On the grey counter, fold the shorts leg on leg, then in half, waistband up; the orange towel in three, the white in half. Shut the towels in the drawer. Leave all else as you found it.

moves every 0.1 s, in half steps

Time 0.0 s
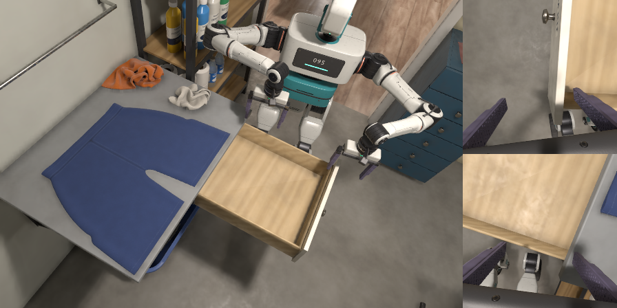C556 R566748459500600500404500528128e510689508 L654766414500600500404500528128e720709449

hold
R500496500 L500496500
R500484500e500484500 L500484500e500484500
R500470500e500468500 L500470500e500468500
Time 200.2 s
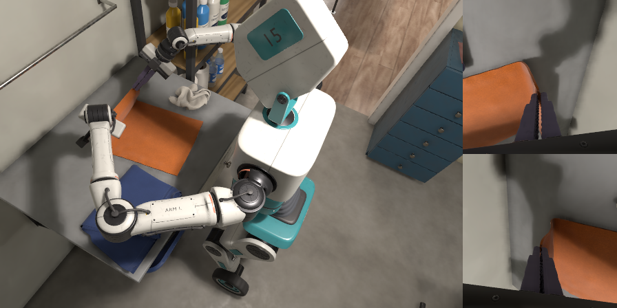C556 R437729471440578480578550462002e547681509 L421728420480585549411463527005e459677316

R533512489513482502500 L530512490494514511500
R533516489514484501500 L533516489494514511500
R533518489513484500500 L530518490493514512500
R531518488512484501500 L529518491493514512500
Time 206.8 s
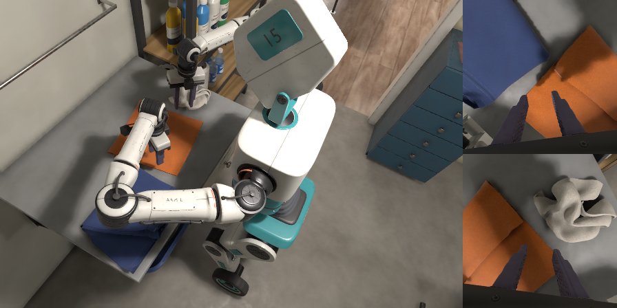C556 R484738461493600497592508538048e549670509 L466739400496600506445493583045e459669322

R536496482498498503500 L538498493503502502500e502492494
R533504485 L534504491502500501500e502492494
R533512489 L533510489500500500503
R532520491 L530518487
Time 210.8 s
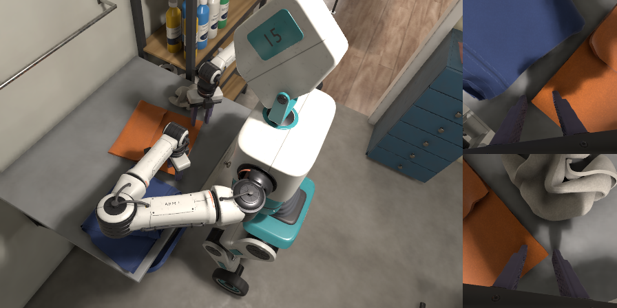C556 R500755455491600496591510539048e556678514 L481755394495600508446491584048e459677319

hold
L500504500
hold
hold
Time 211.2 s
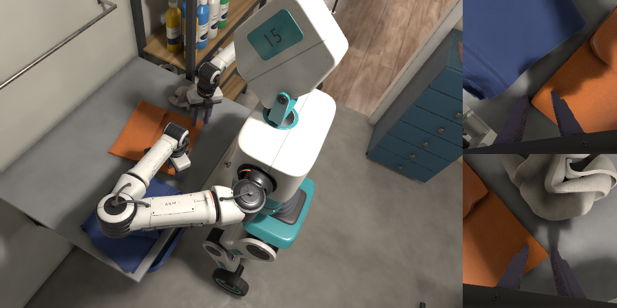C556 R500755455491600497591509539042e555678514 L481755394495600508445491583042e459677320

hold
R497504500499500502495 L498504503503500500493
R496504499
R496502499500500500493 L496504505500500500495
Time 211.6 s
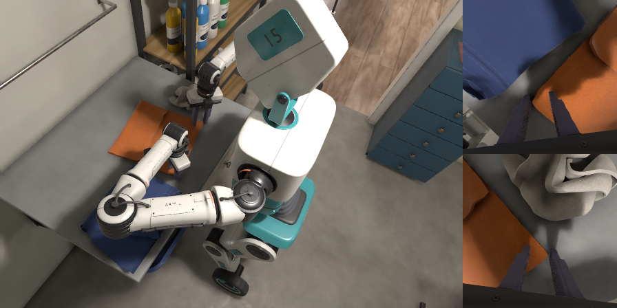C556 R500755455491600496591510539038e555678514 L481755395495600508445490583036e459677319

R494504498 L495504506
R494504498500500500495 L495504506500500500494
R491504498 L496504505
R494502498500500500495 L496504505500500500495
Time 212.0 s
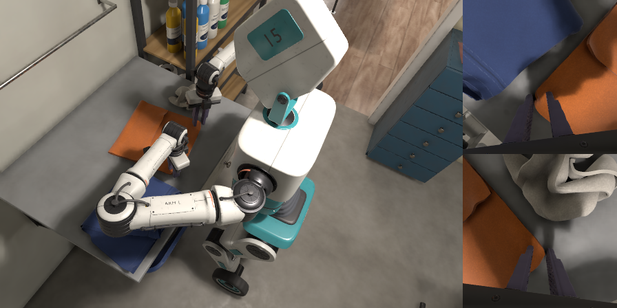C556 R499756455491600496591509539026e554678513 L480756395495600508445491583025e458677320

R494502498 L495504506
R494504498500500500494 L496502505500500500495
R494504498 L496504505
R496504499500500500495 L498504503500500500495
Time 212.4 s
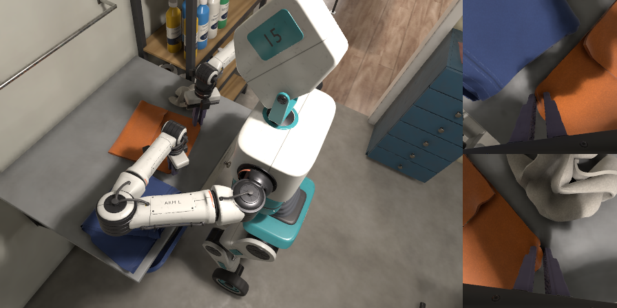C556 R498756454491600496591510539014e553678513 L480756397495600508446490583015e458677321

R496504499 L498504503
R496504499500500500497 L498504503498500499496
R494504498 L496504505
R496504499 L498506503
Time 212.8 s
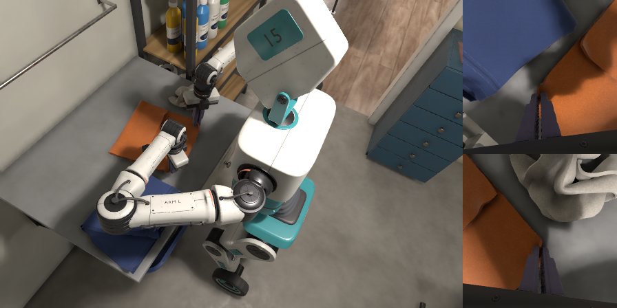C556 R497755454490599496591510539005e553678512 L479755398495600508446490583005e458677322

R496504499 L498506503
R496506499 L496504505
hold
R499504502
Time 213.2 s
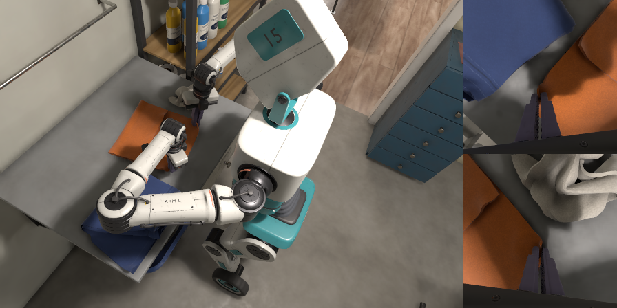C556 R496755453491599496591510540005e552678512 L479755398495600508445490583005e458677322

hold
L498506499
hold
hold
R499502502
R499504502
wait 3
R499498502498504499500 L497500500500498500500
R497492500498508499500 L496492502500494497500
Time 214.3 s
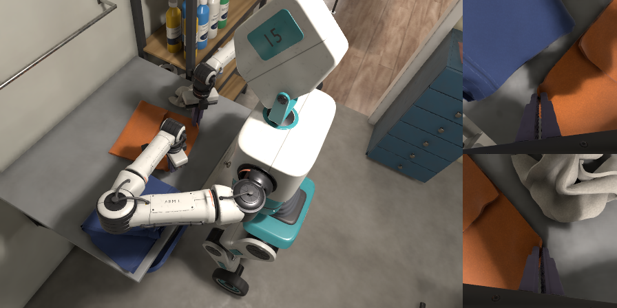C556 R496755453491599496592510538005e552678512 L479755398495600509445490583005e458677322

R493484502497512498500 L496484502499488494500
R492474501495514496500 L495476504499486494500
R489470502495518496500 L491472506500484493500
R485470504495520496500 L489470504500482493500
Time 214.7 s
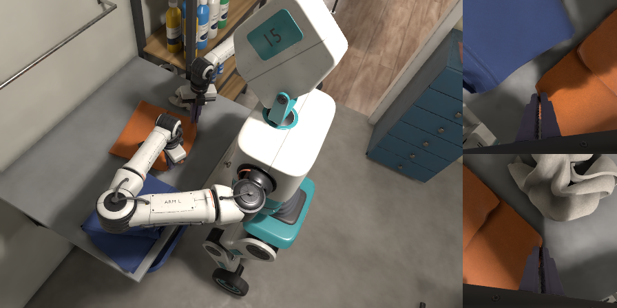C556 R494750454492600494596509528005e552677512 L477750399499600508437493577005e458675322

R484470505494520498500 L485470504500482493500
R482470504494518498500 L484470505500482493500
R481470506495520496500 L482470507500482493500
R478470506495520496500 L480468507500482493500
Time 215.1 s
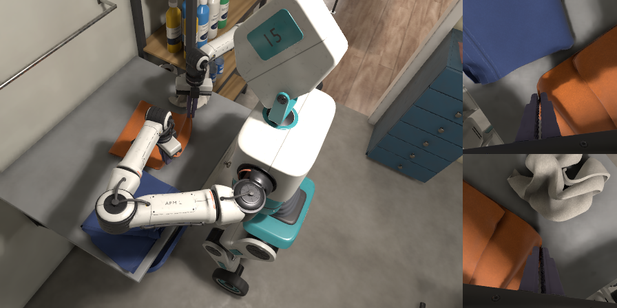C556 R490743455494599490599507512005e551674511 L474744400504600509426497567005e459673320

R475470507492520497500 L476470509500482493500
R474470508492520497500 L473470510500482493500
R473472510494520498500 L473472510499482492500
R470474510494518498500 L471476509500482493500
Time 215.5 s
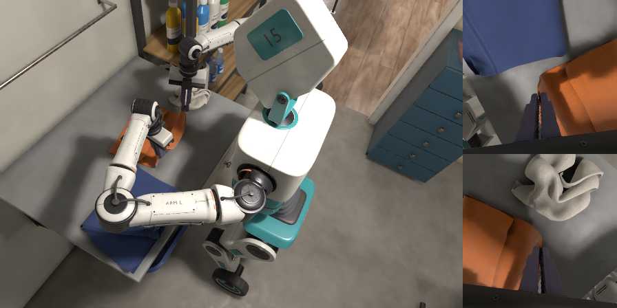C556 R485737457494599486600505497005e549672510 L468737402509599510417502556005e459671321

R469476512495518496500 L468476509500482493500
R467478511495520496500 L464476511500482493500
R464480511494520498500 L464478511500482493500
R463482513494520498500 L464482511500482493500
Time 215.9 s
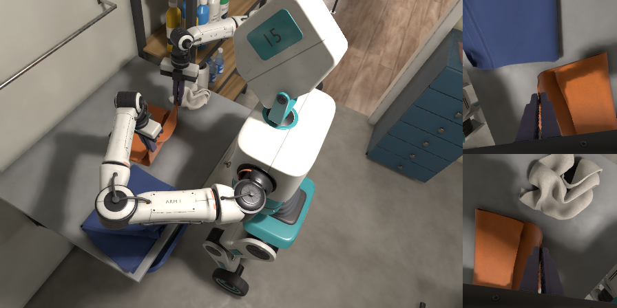C556 R477732459495598482598502482005e546671508 L460732404513599511410507544005e459671322

R464486511495520496500 L463486513500482493500
R464490511495520496500 L463492513500482493500e499492514
R464498511494520498500 L467498511500482493500
R467504511494520498500e486498489 L467504511499482494500
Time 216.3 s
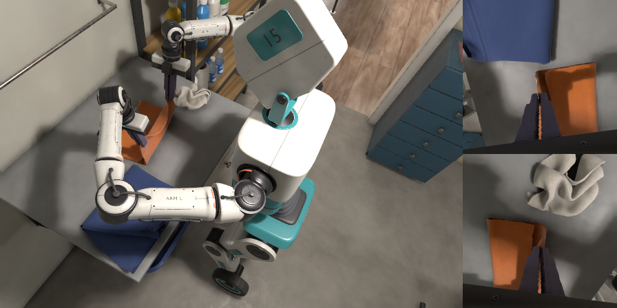C556 R469729461494598479594498467005e542671505 L452729407517598514406512531005e458670325

R468510509494520498500 L470510510500482493500
R468512509494520498500 L470512510500482493500
R470516510494520498500 L468514509502482494500
R470516510494520498500 L470516510502482494500
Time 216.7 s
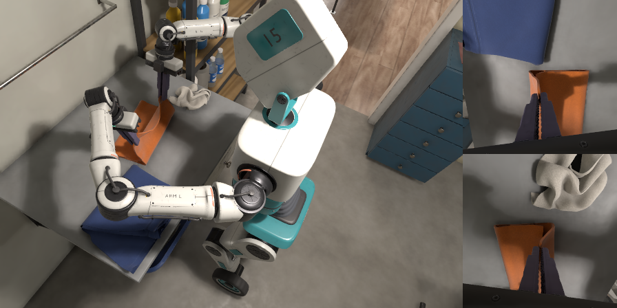C556 R462732463493597475588494453005e539672502 L446732409521596517403518518005e458672327

R473518510495518496500 L473518510500480493500
R473518510495518496500 L473518510500480493500
R474520508496520499500 L474522508500482493500
R474522508496520499500 L474524508499482494500
